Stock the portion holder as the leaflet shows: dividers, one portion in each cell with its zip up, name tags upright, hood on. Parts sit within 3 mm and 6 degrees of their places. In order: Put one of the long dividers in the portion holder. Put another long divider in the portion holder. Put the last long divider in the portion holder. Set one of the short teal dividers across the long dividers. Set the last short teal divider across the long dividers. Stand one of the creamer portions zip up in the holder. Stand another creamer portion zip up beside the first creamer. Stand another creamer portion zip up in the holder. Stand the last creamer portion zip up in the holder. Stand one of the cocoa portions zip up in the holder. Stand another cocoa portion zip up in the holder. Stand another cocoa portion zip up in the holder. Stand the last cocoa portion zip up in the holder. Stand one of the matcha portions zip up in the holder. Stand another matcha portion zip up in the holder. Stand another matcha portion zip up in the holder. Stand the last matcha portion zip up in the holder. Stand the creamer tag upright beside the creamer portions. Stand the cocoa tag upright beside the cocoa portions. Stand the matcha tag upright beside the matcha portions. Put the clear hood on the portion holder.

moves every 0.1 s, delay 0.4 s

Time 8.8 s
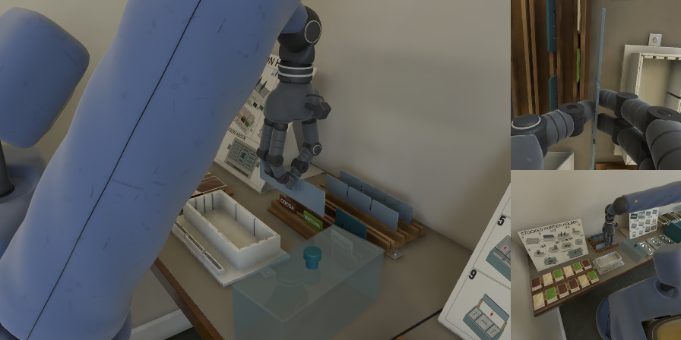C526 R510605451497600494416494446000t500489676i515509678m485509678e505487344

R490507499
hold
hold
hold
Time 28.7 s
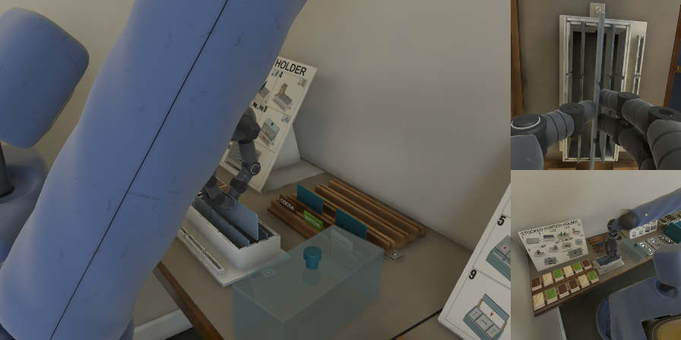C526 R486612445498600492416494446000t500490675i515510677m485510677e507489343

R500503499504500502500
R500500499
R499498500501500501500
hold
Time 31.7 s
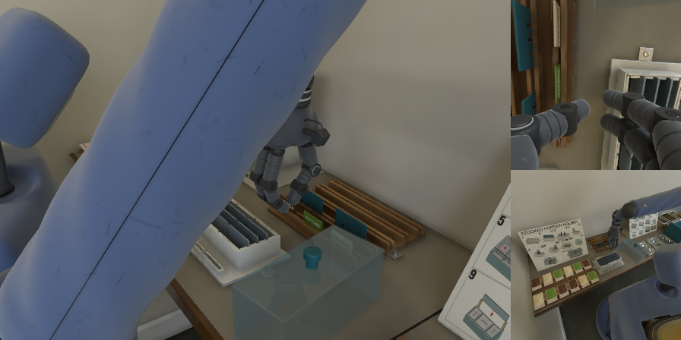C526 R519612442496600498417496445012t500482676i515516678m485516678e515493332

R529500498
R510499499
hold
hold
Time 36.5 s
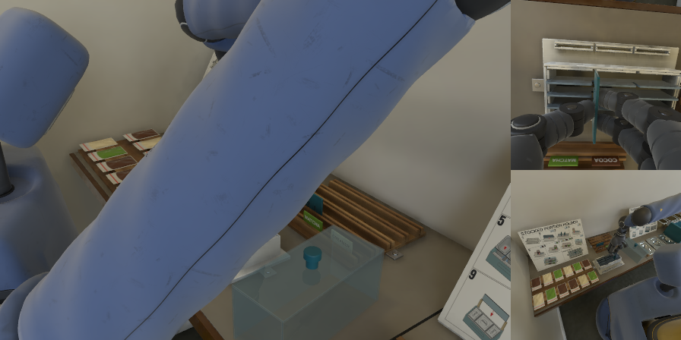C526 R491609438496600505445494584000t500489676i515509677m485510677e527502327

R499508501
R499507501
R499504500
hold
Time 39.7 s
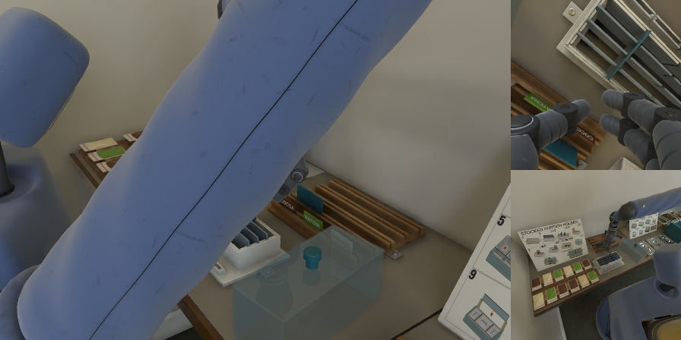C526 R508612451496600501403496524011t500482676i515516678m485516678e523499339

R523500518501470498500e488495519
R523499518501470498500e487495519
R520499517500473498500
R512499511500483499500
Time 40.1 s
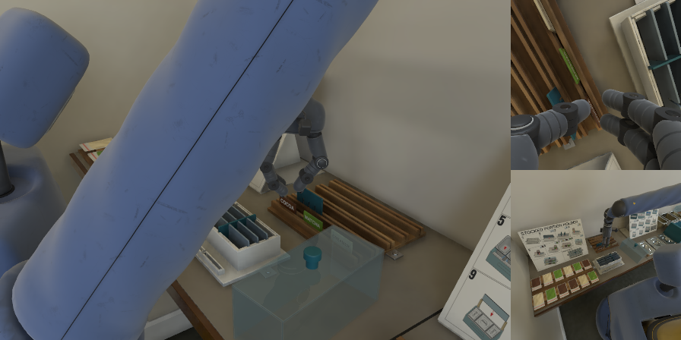C526 R519612458498600500402498480011t500482676i515516678m485516678e517495347

hold
R500499500
hold
R498500500
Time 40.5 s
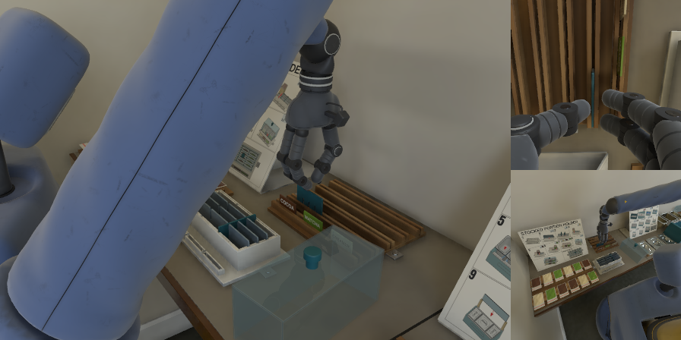C526 R527612465499600499416498445011t500482676i515516678m485516678e511494355

R497507500501500499500
R497515500501501499500
R498517501
R498514501t500503500i500496500m500496500
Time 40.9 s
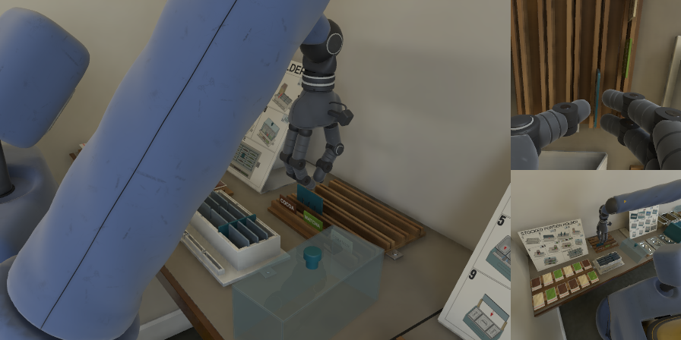C526 R527612465499600499417499445011t500482676i515516678m485516678e512494355

R498510501t500504500i500495500
R498506500t500504500m500496500
R499503500t500504500i500495500m500495500
Rt500504500i500495500
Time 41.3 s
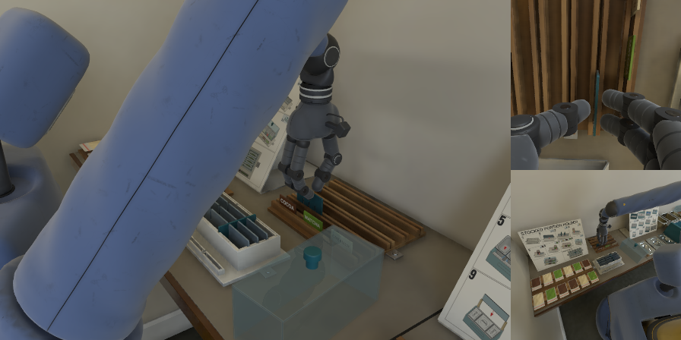C526 R527619465500600500416500446011t500483676i515516678m485516678e515496356

Rt500504500i500495500m500495500
Rt500502499i500498499m500499499
R499497501t500507496i500495497m500495497
R499485501t500513493i500491495m500491495
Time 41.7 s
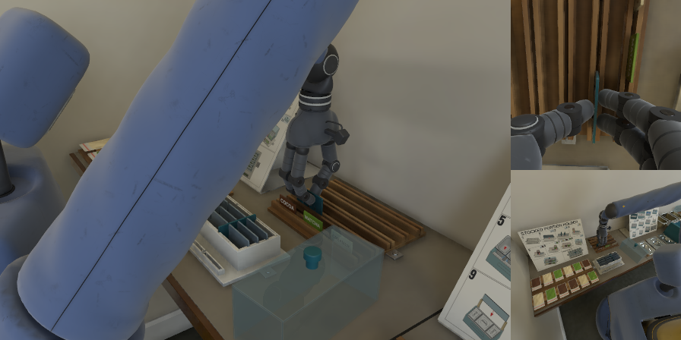C526 R527621465500600500416500446001t500487677i515510678m485511678e516497356

R497472500t500513493i500490495m500490495e486489494
R490464498t500513494m500490496e481485491
R483465496500502500500i500490496e483486489
R478476495500512500500t500512495
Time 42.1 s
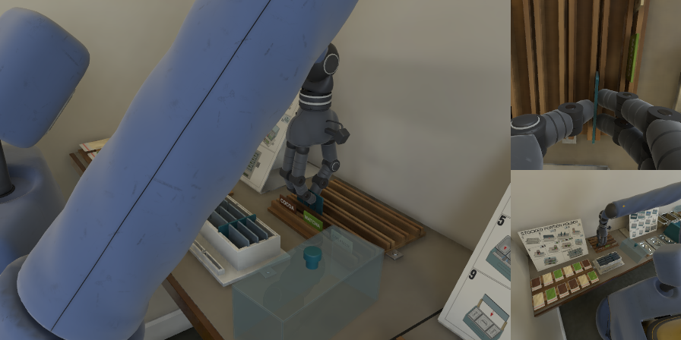C526 R527619465500600500416500446000t500488676i515509678m485510677e515496355

R474489493500523501500
R472496493500529502500
R472498492500530503500
R471500492499530503500e514509492
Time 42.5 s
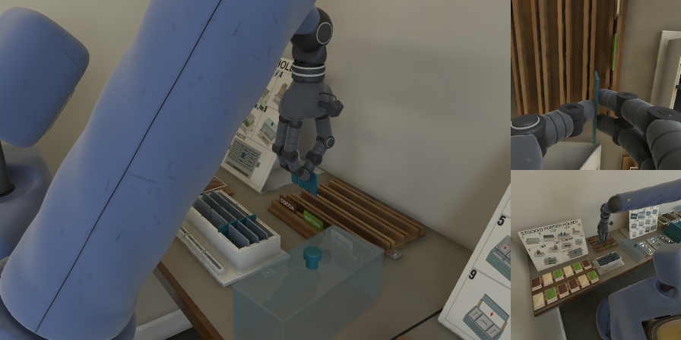C526 R521605463500600501412501452000t500489675i515509677m485509677e509491350

R472499493499531502500e512508493
R471499493500531502500e514509493
R472499493500531502500e515509492
R472499492500531503500e514510494
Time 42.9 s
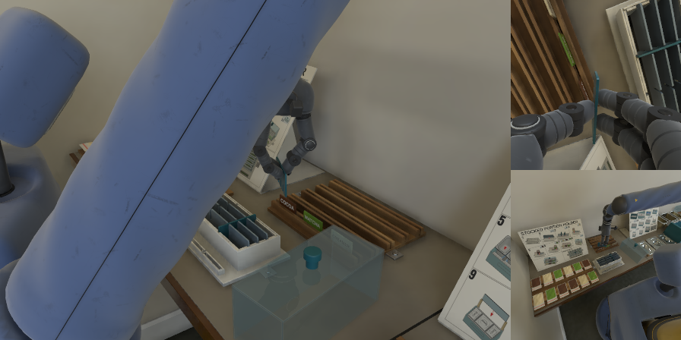C526 R509605459498600502400498495000t500489676i515509678m485509677e515494345

R472499492500531503500e514510494
R472499492500531502500e513509496
R472500493500530502500e512509498
R474503494500527503500e511509500
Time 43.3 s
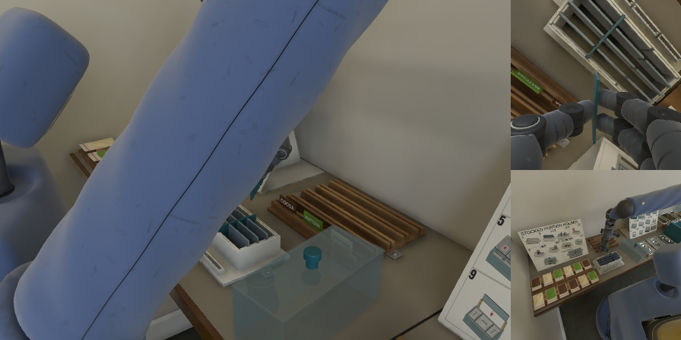C526 R497604456497600504409495541000t500489676i515509678m485509677e520497342

R479505495500523502500
R488504497499514501500
R495501499
R498499500500500501500
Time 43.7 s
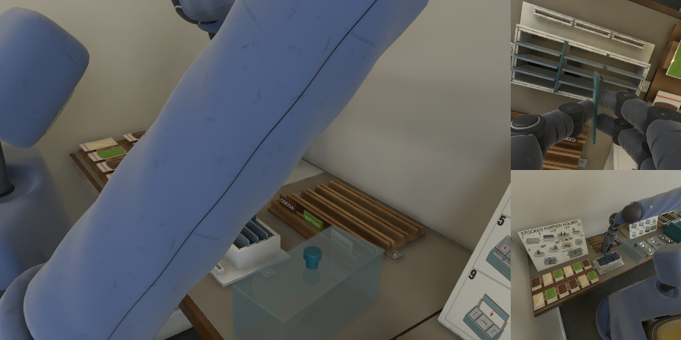C526 R485605452496600507436493576000t500489676i515509678m485509677e524500341

hold
R499500501
R497503501499500500500
R496506500498500500500
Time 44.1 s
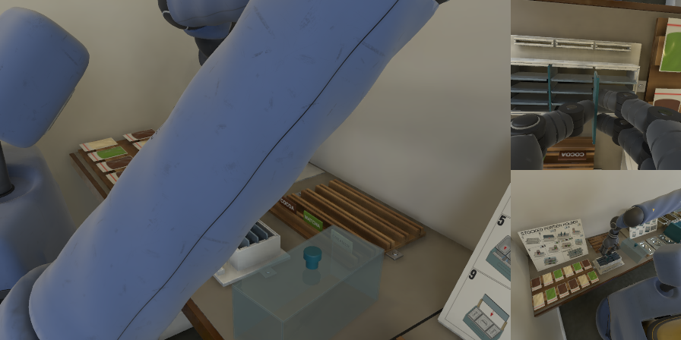C526 R482606451496600507446492584000t500489676i515509678m485509677e526502341

R497508500
R498508501
R499508501
R499508501500500499500
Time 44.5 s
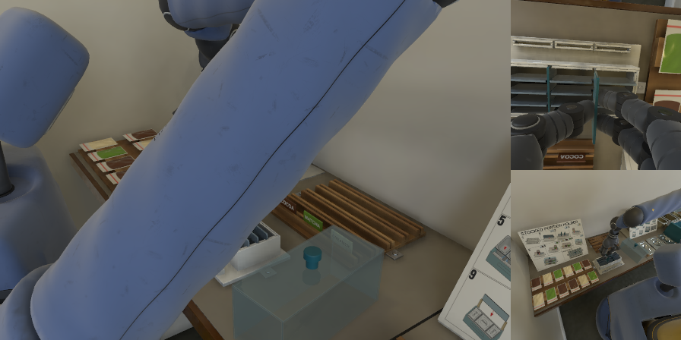C526 R482607451496600506445493584000t500489676i515509678m485509677e526502342

R499508501
R499508501
R499508500
R499507500
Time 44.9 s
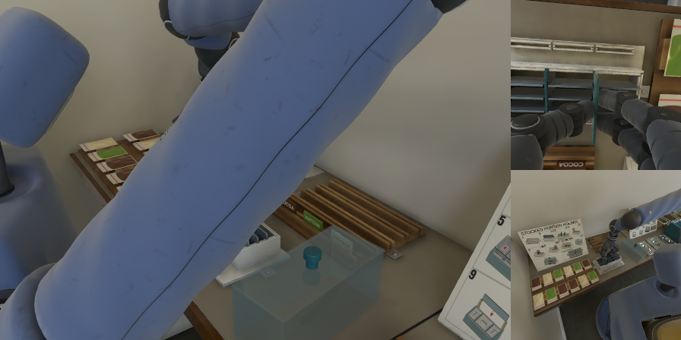C526 R481611451496600505445493584000t500489676i515509678m485509677e528503344

hold
hold
hold
R499500501t500506498i500495498m500495498
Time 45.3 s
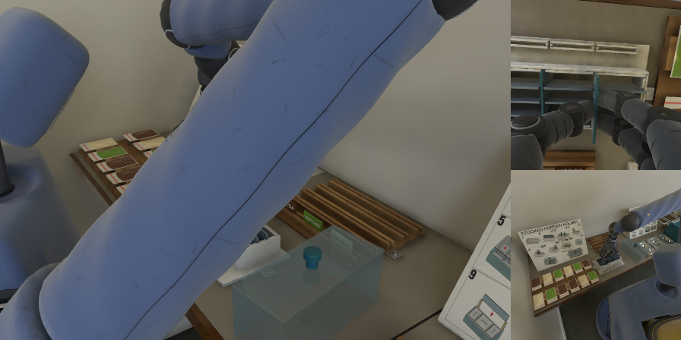C526 R481615451496600505445494583000t500489676i515509678m485509677e529505346

Rt500501500i500499500m500499500
Rt500499500i500502500m500502500
Rt500497500i500503500m500503500
Rt500496499i500504499m500504499
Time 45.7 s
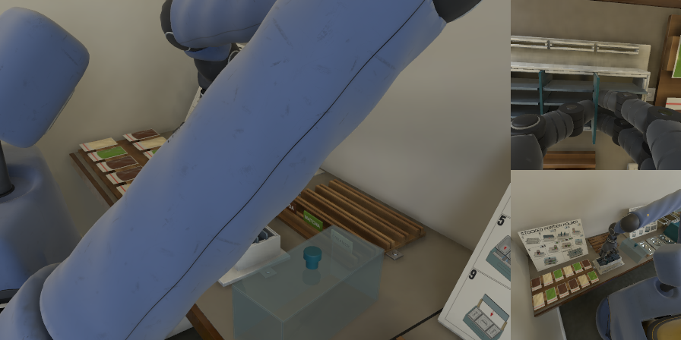C526 R481615451497600505445494583000t500489676i515509678m485509677e529505346

Rm500503500
R499499500t500498500i500504500m500503500
Rt500498501m500502501
Rm500502501
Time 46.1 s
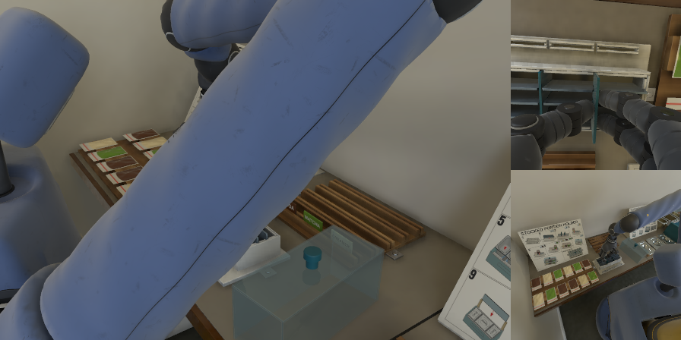C526 R481615451496600505445494583004t500486676i515512678m485512677e529505346

R499498501
R499494501m500501500
R499489501e494495495
R499479500e490490491
R499465500e485486487
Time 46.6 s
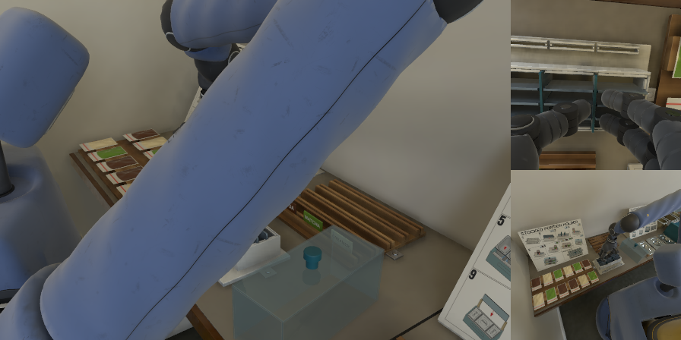C526 R481615451496600505445494584011t500483676i515516678m485515678e529505346

R499465501e487487489
R498482501e493494496
hold
hold
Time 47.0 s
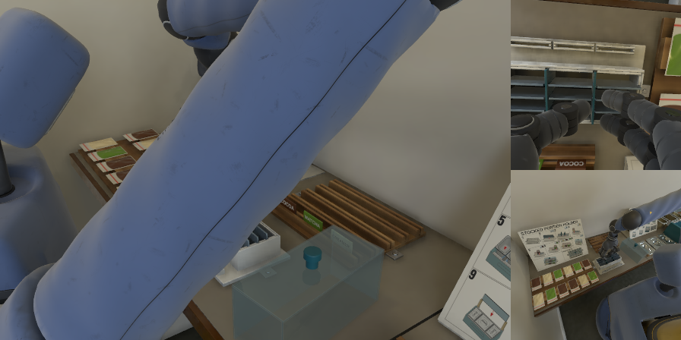C526 R482606451497600506445493584011t500483676i515516678m485516678e525501342

hold
B498501501
B491505504
B482510509
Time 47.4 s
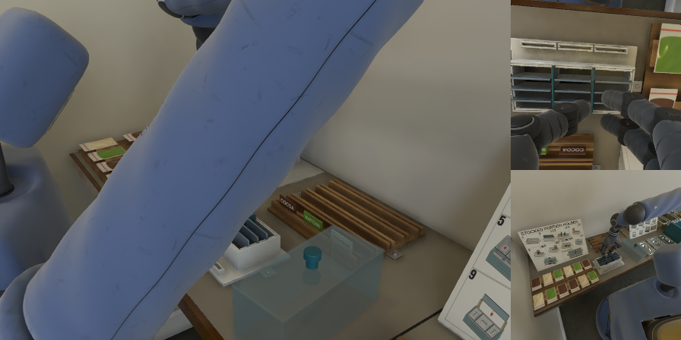C526 R482602451496600505445494584011t500483676i515516678m485516678e523499341

B473514514
B464518518
B456523522
B450526525
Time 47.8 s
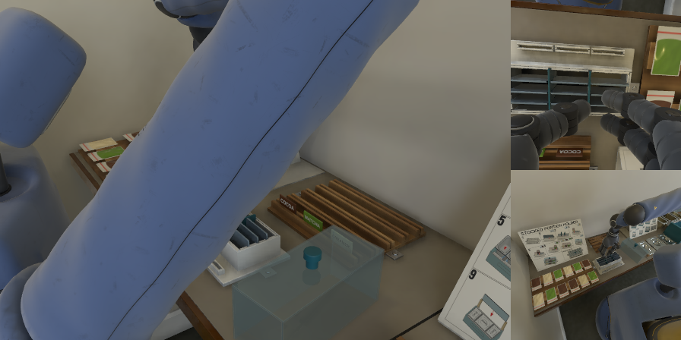C526 R476602453496600505444493583011t500483676i515516678m485516678e519499344

B446528527
B442530529
B440531530
B440530530
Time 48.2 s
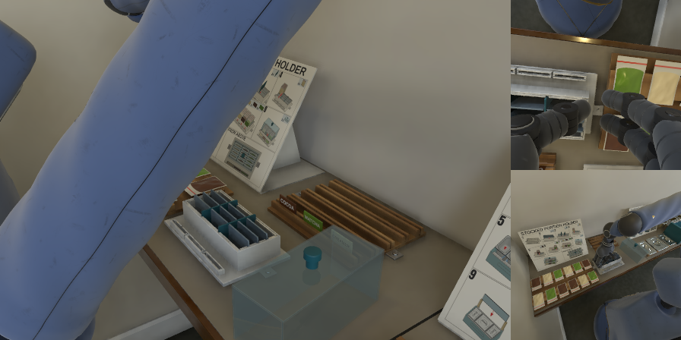C526 R451602462496600505439494579011t500483676i515516678m485516678e501499355

B442529529
B446528527
B451526525
B457522522
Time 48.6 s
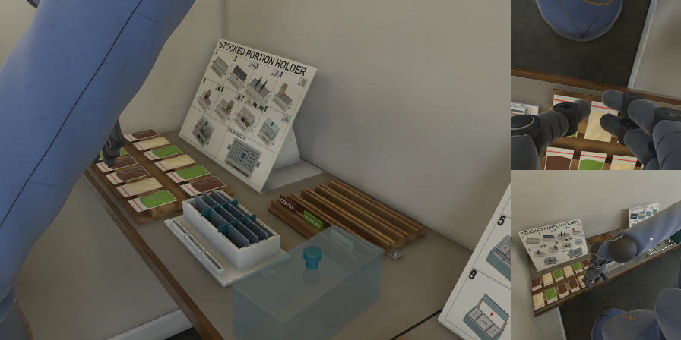C526 R415602471496600505432494573011t500483676i515516678m485516678e475499369

B464518518
B473514513
B483510508
B493504504
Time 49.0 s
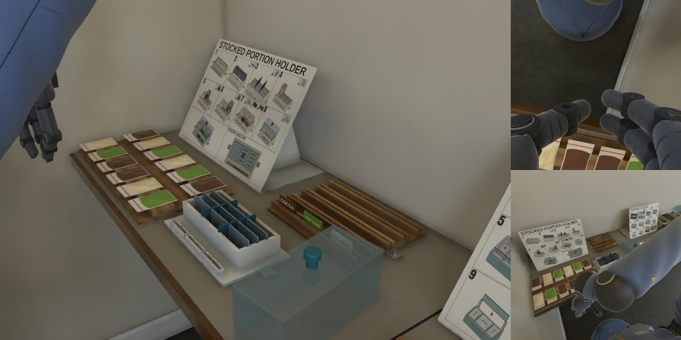C526 R384602477496600504427494568011t500483676i515516678m485516678e451499380

hold
hold
hold
hold
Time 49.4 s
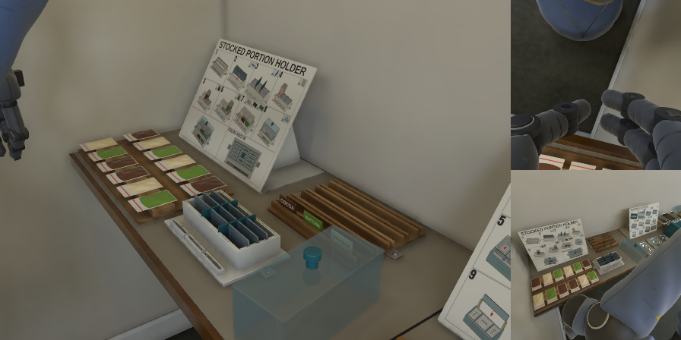C526 R373602478496600504425494566011t500483676i515516678m485516678e443499383

hold
hold
R516499502500488499500t500496500i500504500m500504500
R533499505500476497500t500488500i500512500m500512500
